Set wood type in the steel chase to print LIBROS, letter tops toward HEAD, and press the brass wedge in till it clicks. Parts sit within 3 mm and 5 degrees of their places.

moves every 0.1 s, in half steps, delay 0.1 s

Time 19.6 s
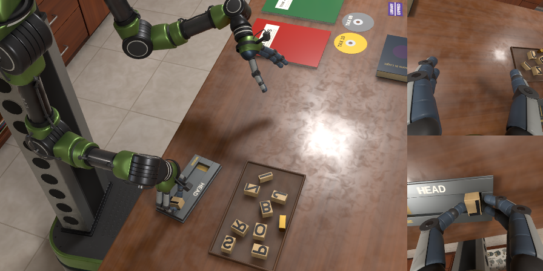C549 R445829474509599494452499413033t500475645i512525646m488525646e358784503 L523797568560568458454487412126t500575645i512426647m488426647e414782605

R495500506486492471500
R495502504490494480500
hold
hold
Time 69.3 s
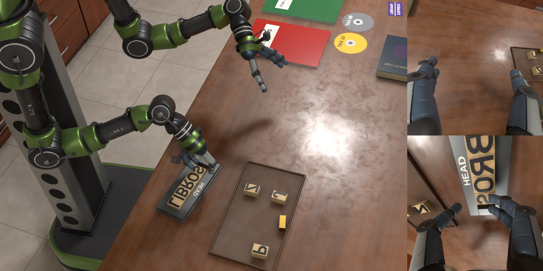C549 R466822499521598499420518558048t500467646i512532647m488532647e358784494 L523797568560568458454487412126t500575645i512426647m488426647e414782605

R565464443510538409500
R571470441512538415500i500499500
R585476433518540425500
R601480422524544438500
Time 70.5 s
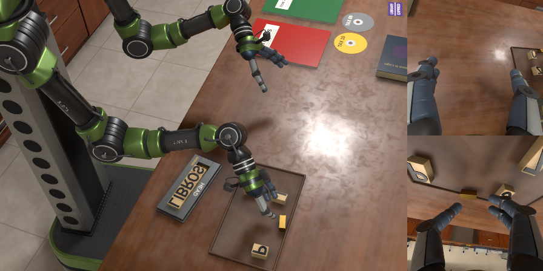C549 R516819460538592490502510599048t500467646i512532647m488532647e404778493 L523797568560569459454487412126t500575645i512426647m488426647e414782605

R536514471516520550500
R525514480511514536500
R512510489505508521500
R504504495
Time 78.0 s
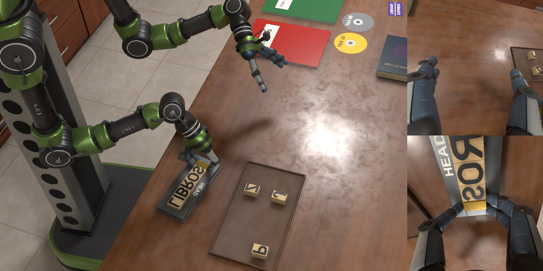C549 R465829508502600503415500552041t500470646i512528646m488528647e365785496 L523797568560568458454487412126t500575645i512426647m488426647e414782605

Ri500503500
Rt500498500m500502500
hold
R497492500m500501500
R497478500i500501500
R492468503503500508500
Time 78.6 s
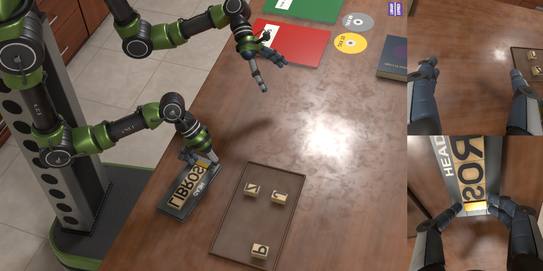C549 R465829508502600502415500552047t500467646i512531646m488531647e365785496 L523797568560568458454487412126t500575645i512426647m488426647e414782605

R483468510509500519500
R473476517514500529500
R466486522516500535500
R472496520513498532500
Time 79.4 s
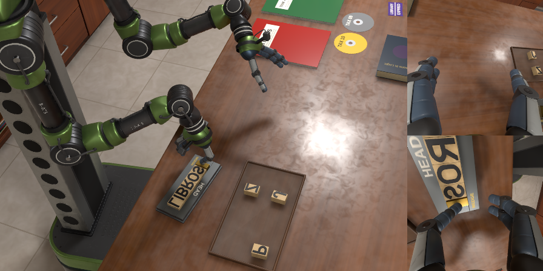C549 R459824512480597512417476551048t500467646i512532646m488532647e372785497 L523797568560568458454487412126t500575645i512426647m488426647e414782605

R496522501t500499500
R496524501
Rt500497501
Rt500496502
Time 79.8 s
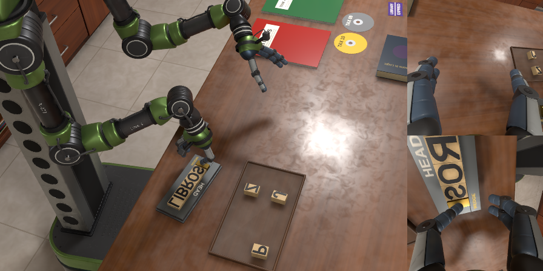C549 R459825512481598512417478551045t500470644i512532646m488532647e372785497 L523797568560568458454487412126t500575645i512426647m488426647e414782605

Rt500494502
hold
Rt500492503
R493510500
R497494500501500502500t500491503
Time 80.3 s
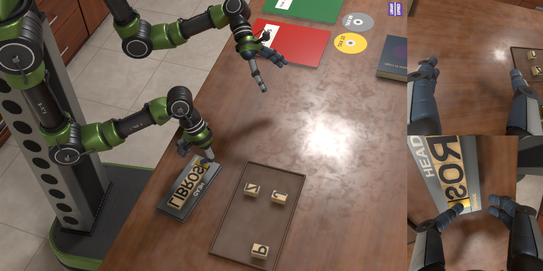C549 R459826512482598511417479551044t500470644i512532646m488532647e372785497 L523797568560568458454487412126t500575645i512426647m488426647e414782605

R504488495496500495500t500491503
R516492488491498484500t500491502
R523500484487496475500t500496501
R527510483483496470500t500503499
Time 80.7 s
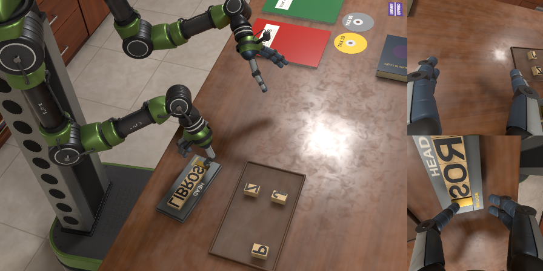C549 R461824511487599508416484551053t500461647i512532646m488532647e371785497 L523797568560569458454487412126t500575645i512426647m488426647e414783605

R521518488486496473500t500505498
R511522492
R505522496
R500518497499500498500t500501500
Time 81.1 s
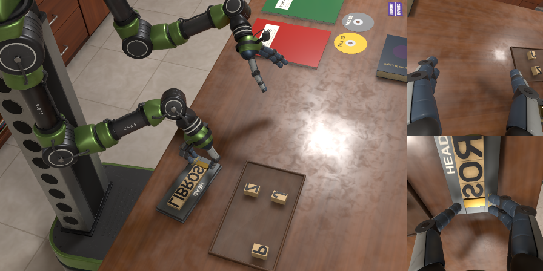C549 R465827509500600500413500550049t500466645i512532646m488532647e367785496 L523797568560568458454487412126t500575645i512426647m488426647e414783605

R499512498
hold
hold
Rt500505500i500495500m500495500
hold
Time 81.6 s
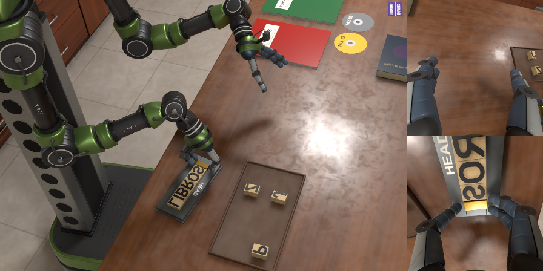C549 R465829508500600500413500550048t500466645i512532646m488531647e367785496 L523797568560568458454487412126t500575645i512426647m488426647e414782605

Rt500505500
Rt500511497i500492498m500492498
Rt500520493i500485496m500485496
Rt500521492i500484495m500483495
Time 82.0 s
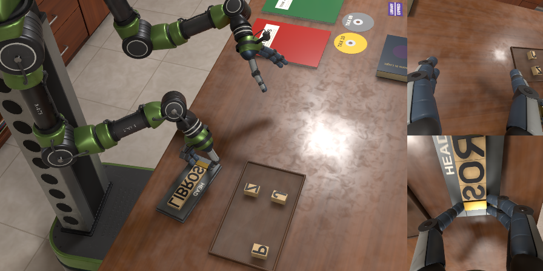C549 R465829508500600500413500550038t500472645i512528646m488527646e366785496 L523797568560568458454487412126t500575645i512426647m488426647e414782605

Rt500516495i500487497m500487497
R497496500t500511497i500490498m500490498
R497494500t500508499i500492499m500492499
Rt500509498
hold
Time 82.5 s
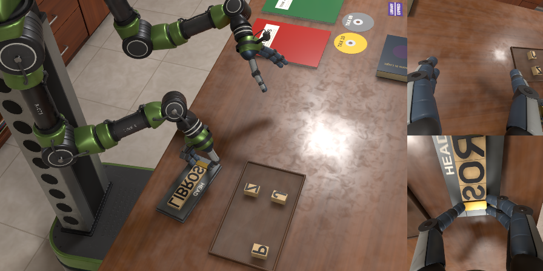C549 R465829508500600500414500550036t500473645i512527646m488526646e367785496 L523797568560568458454487412126t500575645i512426647m488426647e414782605

Rt500509498i500493498m500493498
Rt500507499i500494499m500494499
Rt500506499i500495499m500495499
Rt500503499i500498499m500498499
Rt500500499i500499500m500499500
Rt500499500i500501500m500501500
Rt500498500i500503500m500502500
Rt500496500i500504500m500504500
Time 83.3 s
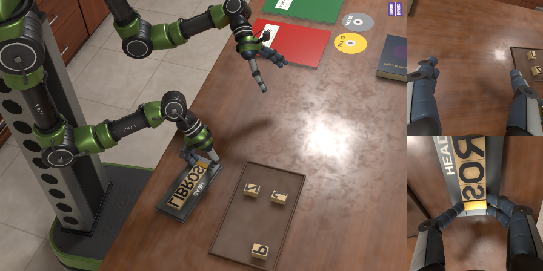C549 R465829508500600500413500550040t500471645i512528647m488528647e366785496 L523797568560568458454487412126t500575645i512426647m488426647e414782605

Rt500497500
hold
Rt500499500
R498484501500500497500t500492501i500508500m500508500
R500454500501500494500t500483501i500516500m500516500
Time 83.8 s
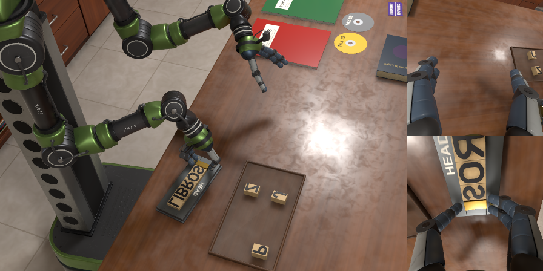C549 R465829508500600500413500550046t500468645i512531647m488531647e367785496 L523797568560568458454487412126t500575645i512426647m488426647e414782605

R506418501503500473500t500485500i500515500m500515500
R517388500507500438500
R524376502512502407500
R528376502514502393500
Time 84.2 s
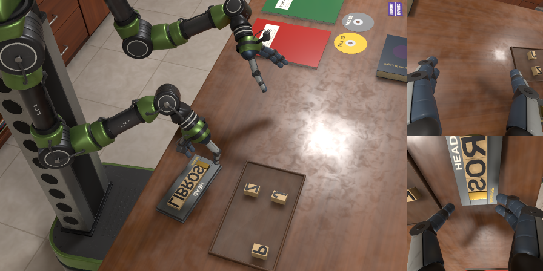C549 R467818508514599501414512550077t500452646i512546647m488546647e362785495 L523797568560569458454487412126t500575645i512426647m488426647e414782605

R527396503513500399500
R524424505511498416500
R516456508508496443500
R507480507504496468500
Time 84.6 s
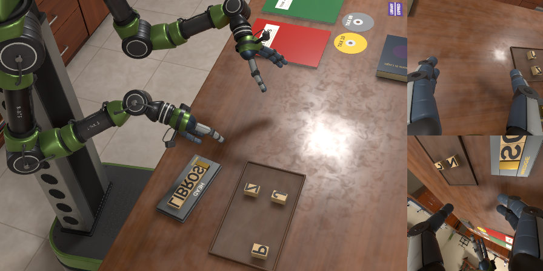C549 R472800508562578506432550553079t500451645i512548647m488548647e343781488 L523796568560568458454487412126t500575645i512426647m488426647e414782605

R502492503502498486500
hold
hold
hold
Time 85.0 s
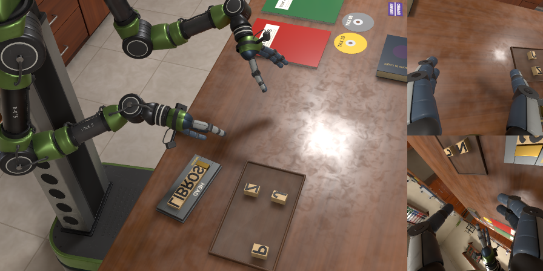C549 R474795509576564509442561554079t500451645i512548647m488548647e340780487 L523797568560568458454487412126t500575645i512426647m488426647e414782605

hold
hold
hold
hold
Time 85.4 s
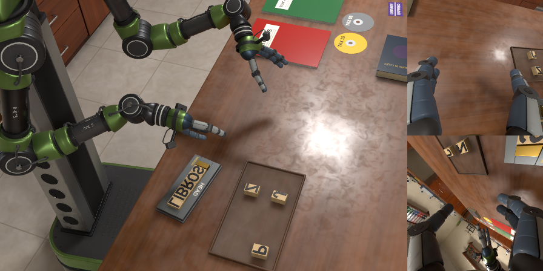C549 R474796509576564509442561554079t500451645i512548647m488548647e340780487 L523797568560568458454487412126t500575645i512426647m488426647e414782605

hold
hold
hold
hold
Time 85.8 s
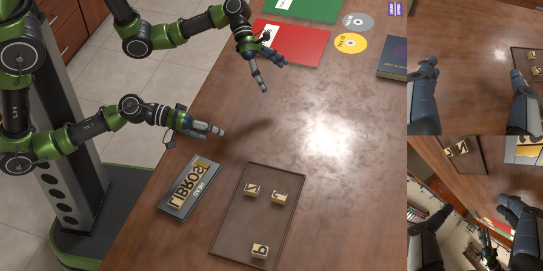C549 R474796509576564509442561554079t500451645i512548647m488548647e340780487 L523797568560568458454487412126t500575645i512426647m488426647e414782605

done
